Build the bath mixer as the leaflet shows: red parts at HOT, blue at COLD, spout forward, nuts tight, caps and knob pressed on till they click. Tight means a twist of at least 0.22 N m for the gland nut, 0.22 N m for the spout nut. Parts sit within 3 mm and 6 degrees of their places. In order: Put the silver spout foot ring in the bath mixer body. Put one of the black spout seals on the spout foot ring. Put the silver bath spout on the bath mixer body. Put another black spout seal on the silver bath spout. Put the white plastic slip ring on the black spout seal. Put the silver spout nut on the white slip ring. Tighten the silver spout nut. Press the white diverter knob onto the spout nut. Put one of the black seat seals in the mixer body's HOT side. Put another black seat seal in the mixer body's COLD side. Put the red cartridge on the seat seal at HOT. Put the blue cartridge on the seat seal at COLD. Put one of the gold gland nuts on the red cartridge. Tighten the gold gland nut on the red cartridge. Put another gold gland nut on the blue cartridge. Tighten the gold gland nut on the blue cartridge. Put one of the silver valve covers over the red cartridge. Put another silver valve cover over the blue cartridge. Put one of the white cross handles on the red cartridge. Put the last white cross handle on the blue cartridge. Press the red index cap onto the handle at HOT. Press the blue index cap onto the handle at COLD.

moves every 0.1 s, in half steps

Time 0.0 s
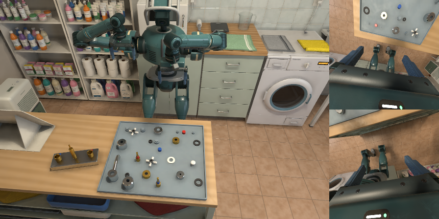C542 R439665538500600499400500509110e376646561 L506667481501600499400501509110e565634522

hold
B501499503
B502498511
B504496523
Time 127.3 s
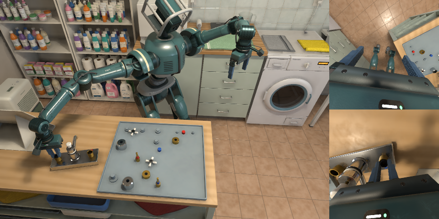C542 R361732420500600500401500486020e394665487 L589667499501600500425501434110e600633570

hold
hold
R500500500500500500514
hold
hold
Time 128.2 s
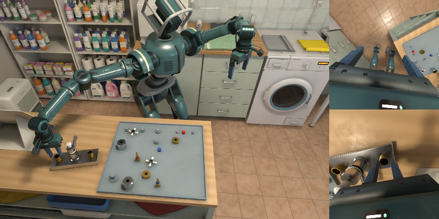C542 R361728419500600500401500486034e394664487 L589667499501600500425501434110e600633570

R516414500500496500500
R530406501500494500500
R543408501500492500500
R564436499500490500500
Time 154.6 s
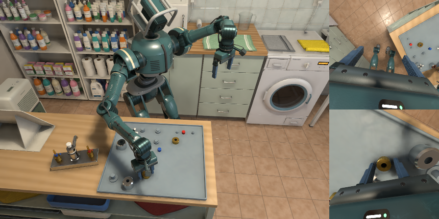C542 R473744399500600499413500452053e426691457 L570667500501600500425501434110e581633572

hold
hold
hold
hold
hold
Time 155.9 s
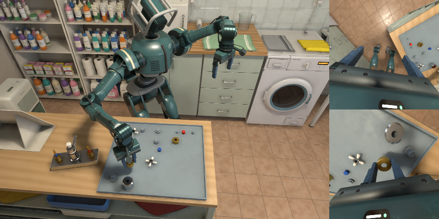C542 R455729405500600500413500450039e403683463 L570666500501600500425501434110e581633572

R403464536
R403464536501498498500
R406466535501498498500
R404466534500496500500
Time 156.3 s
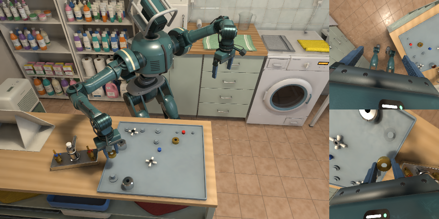C542 R431720414501600500415500448039e386674474 L570667500501600500425501434110e581633572

R404464534
R406464535502498501500
R409472535502498501500
R414482532e466468557
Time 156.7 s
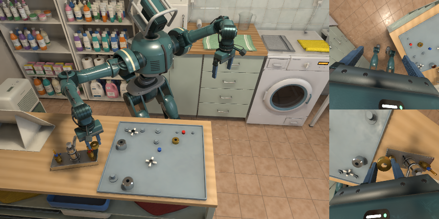C542 R410713422500600500416500446039e375663488 L570667500501600500425501434110e581633572

R436496523500498500500
R466512511
R488518503
R497514500
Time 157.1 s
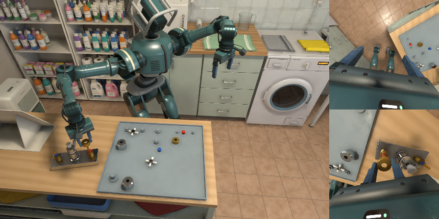C542 R401715425500600500416500445039e371661494 L570667500501600500425501434110e581633572

R500506500
hold
R500502500
hold
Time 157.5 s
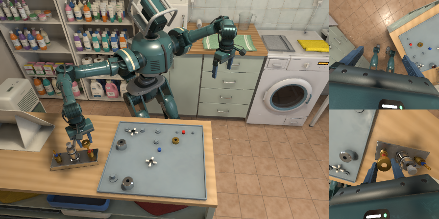C542 R401716425500600500416500445039e371660494 L570667500501600500425501434110e581633572

hold
hold
R502514501
R503530500
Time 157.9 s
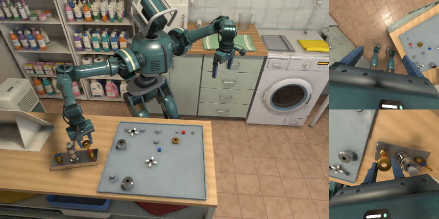C542 R401717425500600500416500445039e371661494 L570667500501600500425501434110e581633572

R501542498
R500546500
R500544500
R500536500
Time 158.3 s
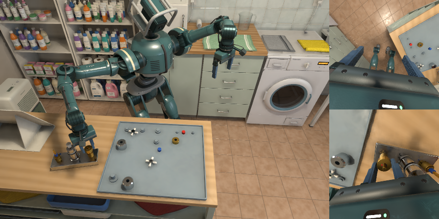C542 R401728425500600500416500445039e372661493 L570666500501600500425501434110e581633572

R500526500
R500516500
R500506500
hold
hold
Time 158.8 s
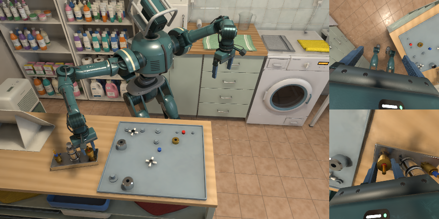C542 R401731425500600500416500445039e372661493 L570667500501600500425501434110e581633572

R500504500
R500508500
R500510500
R500508500
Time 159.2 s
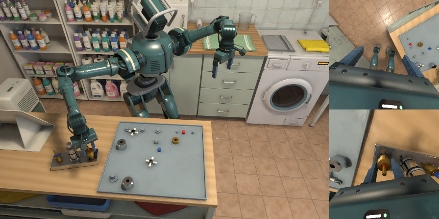C542 R401732425500600500416500445039e372661492 L570666500501600500425501434110e581633572

hold
hold
R500504500500548500500
R500502500500596500500
R500500500500614500500
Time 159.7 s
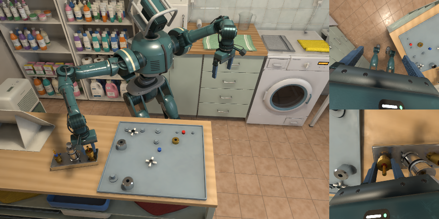C542 R401732425500600500403500477038e372661492 L570667500501600500425501434110e581633572

R500500500500614500500
R500500500500614500500e499502502
R500500500498614499500
R500500500498614499500
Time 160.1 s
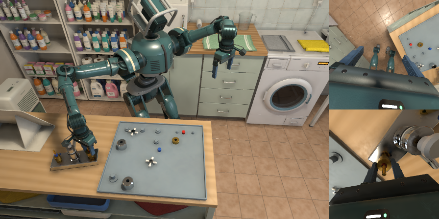C542 R401732425500600499420501560038e372661493 L570667500501600500425501434110e581633572

R500500500498614499500
R501500498498614499500
R501500498498614499500
R500500500498614499500e499502502
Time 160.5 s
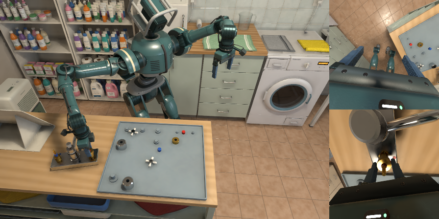C542 R401732425500600499482501598038e372659492 L570666500501600500425501434110e581633572

R500500500498614499500
R500500500497614500500
R500500500499606502500
R500500500499566502500
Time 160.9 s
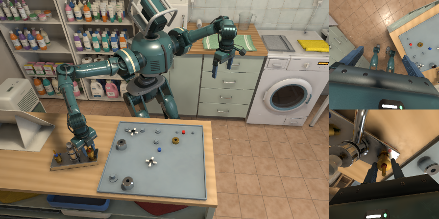C542 R401732425500600498569501572038e372659493 L570666500501600500425501434110e581633572

hold
R500500500499504502500
hold
hold
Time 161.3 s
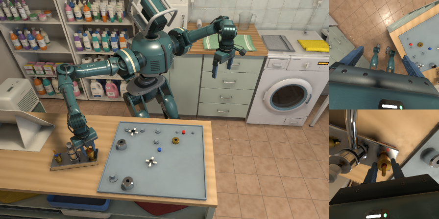C542 R401732425500600498577501564038e372659493 L570666500501600500425501434110e581633572

R500502500500500500514
R500502500500500500511
hold
hold
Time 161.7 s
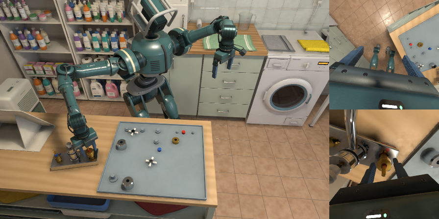C542 R401732425500600498577501564049e372659493 L570667500501600500425501434110e581633572

R500498500499492502500
R500498500502454501500
R500500500503414500500
R500500500503394500500
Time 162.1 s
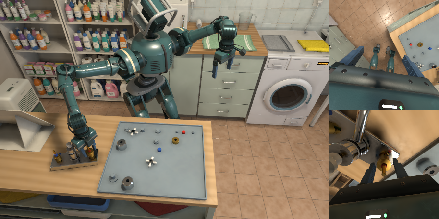C542 R401732425500600499551501586049e373659492 L570667500501600500425501434110e581633572

R500500500500390500500
R501500498500392500500
R500500500500392500500
R500500500500392500500e497510500
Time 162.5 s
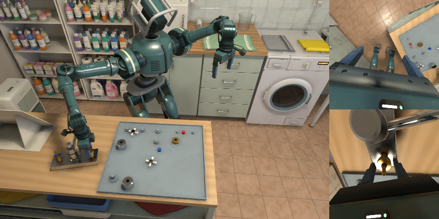C542 R401732425500600499482501598049e372659492 L570667500501600500425501434110e581633572

R500500500500392500500
R500500500500390500500
R499500502502390501500
R500500500502392501500
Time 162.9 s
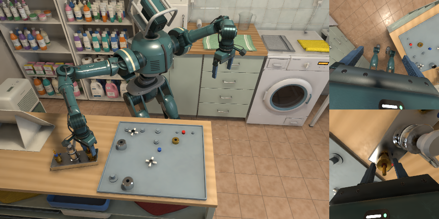C542 R401732425500600499410500544049e372661492 L570667500501600500425501434110e581633572

R500500500500392500500
R500500500500392500500
R500500500500392500500
R500500500500392500500
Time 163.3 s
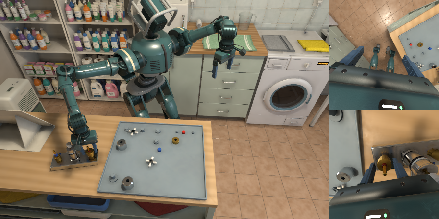C542 R401732425500600499403499474049e372661492 L570667500501600500425501434110e581633572

R498500499500392500500
R500500500502390501500e500512497
R500500500502392501500
R500500500500392500500
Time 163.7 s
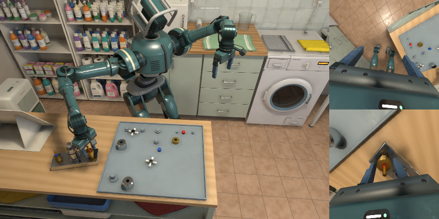C542 R401732425500600499462499407049e372662492 L570667500501600500425501434110e581633572

R499500502500392500500
R500500500500392500500
R500500500500390500500
R500500500500390500500
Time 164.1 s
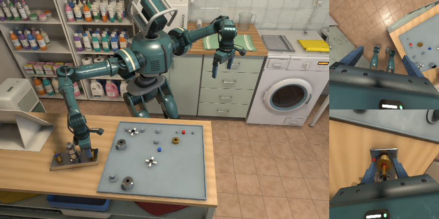C542 R401732425500600499543499410049e372662493 L570666500501600500425501434110e581633572

R500500500500392500500
R500500500500392500500
R500500500500392500500
R500500500500390500500e499506502
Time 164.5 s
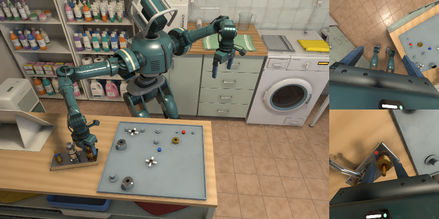C542 R401732425500600499595500469049e372662493 L570667500501600500425501434110e581633572

R500500500500398500500
R500500500500438500500
R500500500500478500500
hold
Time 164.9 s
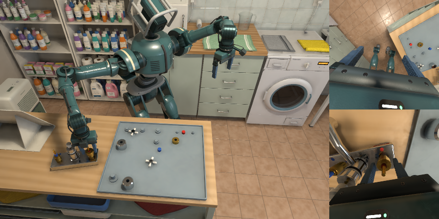C542 R401732425500600499598500518049e372663493 L570666500501600500425501434110e580633572

hold
R500500500500500500472
hold
hold
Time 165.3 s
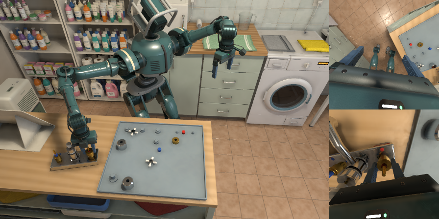C542 R401732425500600499598500518039e372663493 L570666500501600500425501434110e580633572

hold
R500500500500508500500
R500500500500546500500
R500500500500586500500
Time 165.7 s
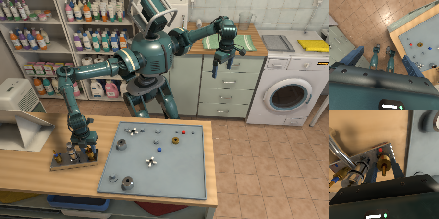C542 R401732425500600499600500494038e372662493 L570667500501600500425501434110e580633572

R500500500500606500500
R500500500500608500500
R500500500500610500500e499502502
R500500500500610500500
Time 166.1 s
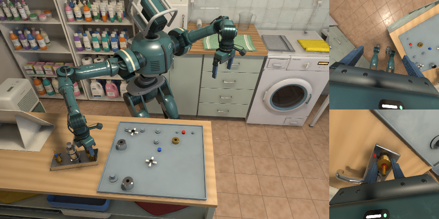C542 R401732425500600499564500423038e372662493 L570666500501600500425501434110e580633572

R500500500500608500500
R500500500500608500500
R500500500500608500500
R500500500500610500500
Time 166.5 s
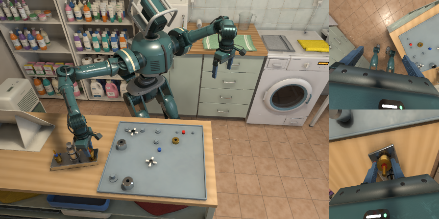C542 R401732425500600499498499400038e372661492 L570667500501600500425501434110e581633572

R500500500500610500500e498504503
R500500500499608502500
R500500500499608502500
R500500500500610500500
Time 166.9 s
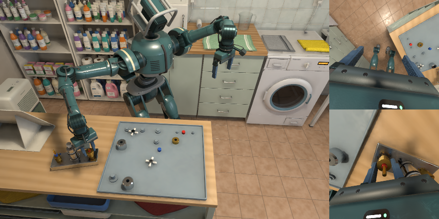C542 R401732425500600499426500433038e372662492 L570666500501600500425501434110e581633572

R500500500500610500500
R500500500499610502500
R500500500499608502500
R500500500500608500500
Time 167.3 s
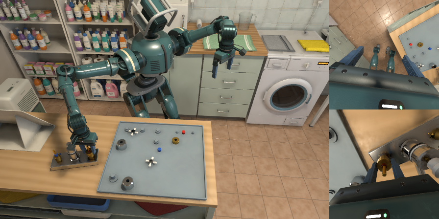C542 R401732425500600499402500520038e372660492 L570667500501600500425501434110e581633572

R500500500500608500500
R500500500500608500500e499502502
R500500500500608500500
R500500500500610500500
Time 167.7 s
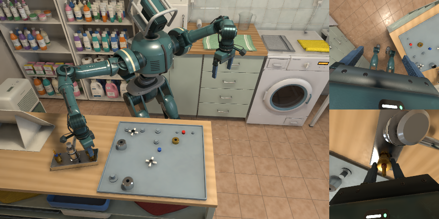C542 R401732425500600499447501585038e372660492 L570666500501600500425501434110e581633572

R500500500500610500500
R500500500500610500500
R500500500500608500500
R500500500500608500500e499502502
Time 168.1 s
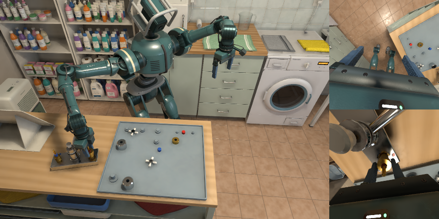C542 R401732425500600499527501596038e373659492 L570667500501600500425501434110e581633572

R500500500500610500500
R500500500500602500500
R500500500500562500500
R500500500500522500500
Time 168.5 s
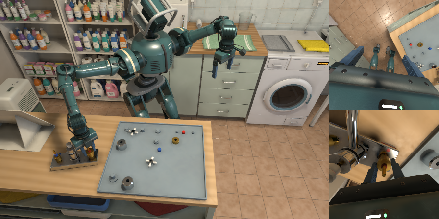C542 R401732425500600499576501566038e373659492 L570667500501600500425501434110e581633572

hold
hold
R500500500500500500515
R500500500500500500511
hold
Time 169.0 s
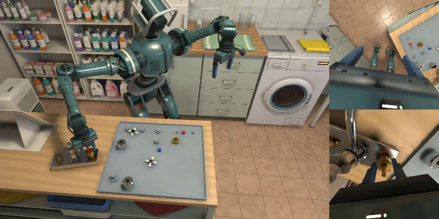C542 R401732425500600499576501565048e373659492 L570667500501600500425501434110e581633572

hold
R500500500500492500500
R500500500500454500500
R500500500500414500500
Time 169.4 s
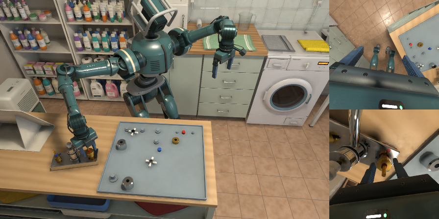C542 R401732425500600499566501576049e373659492 L570667500501600500425501434110e581633572

R500500500500396500500
R500500500500392500500
R500500500500390500500
R500500500500392500500
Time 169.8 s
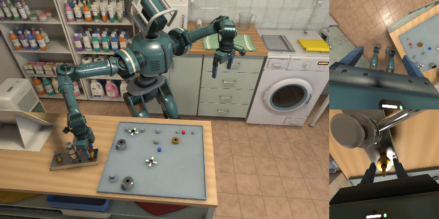C542 R401732425500600499501501600049e372659492 L570667500501600500425501434110e581633572

R500500500500392500500e498510499
R500500500500392500500
R500500500500392500500
R500500500502392501500
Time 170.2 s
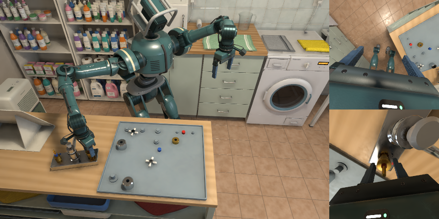C542 R401732425500600499421501561049e372661493 L570666500501600500425501434110e581633572

R500500500500392500500
R500500500500392500500
R500500500500392500500
R500500500500390500500
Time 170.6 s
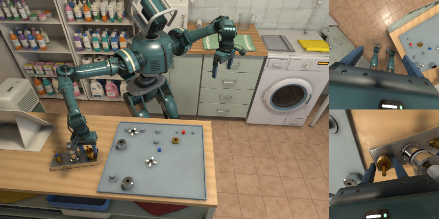C542 R401732425500600499401500484049e372661492 L570667500501600500425501434110e581633572

R500500500500390500500
R500500500500390500500
R500500500500392500500e500510497
R500500500500392500500
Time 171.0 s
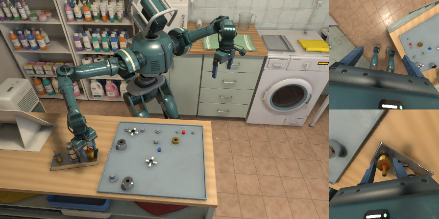C542 R401732425500600499445499417049e372661493 L570667500501600500425501434110e581633572

R500500500500392500500
R500500500499390502500
R500500500499390502500
R500500500500392500500
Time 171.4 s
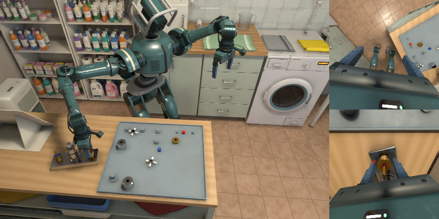C542 R401732425500600499524499403049e372662493 L570667500501600500425501434110e581633572

R500500500502392501500
R500500500500390500500
R500500500500390500500
R500500500500392500500e498506503
